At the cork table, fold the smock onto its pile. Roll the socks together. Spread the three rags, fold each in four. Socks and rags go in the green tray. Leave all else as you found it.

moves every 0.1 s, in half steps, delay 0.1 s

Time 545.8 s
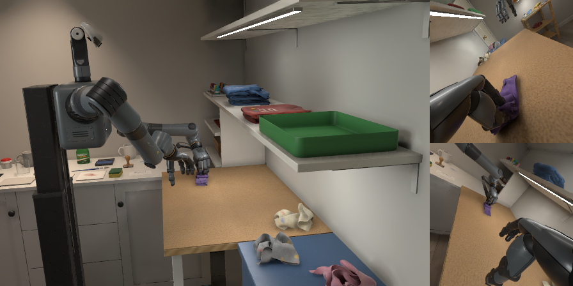C512 R458616627508598515547483587081t517498624i528595624m506595625r483595621e419525529 L478648742507599486456516588004t516470624i524449625m506448624r487452622e382586754

L503480490521506509500
L503482488521508509500
L503484486521510509500
L503484486522510507500t505465486
L503486484522510507500
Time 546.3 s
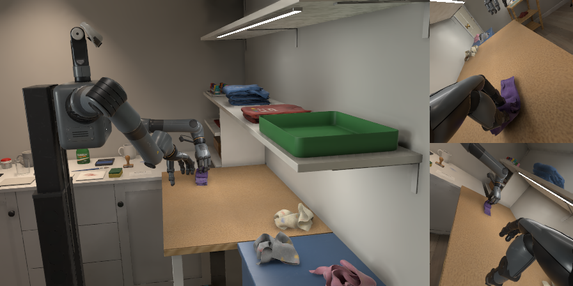C512 R458616627508598515547483587081t517498624i528595624m506595625r483595621e419525529 L478643739497600507463492593004t516470624i524449625m506449624r487452621e386582756

L501488484520510507500
L501490484518510507500i498521490
L501494486514510505500
L501496488510508503500
L501498492508504503500m500510495
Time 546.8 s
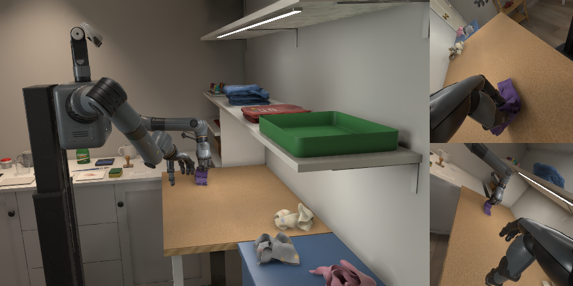C512 R458616627508598515547483587081t517498624i528595624m506595625r483595621e419525529 L478640736493597524472475593004t516470624i524449625m506449624r487452621e390580756

L498500496504502502500
hold
hold
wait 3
L500498500502500500500
L500498498504502500500
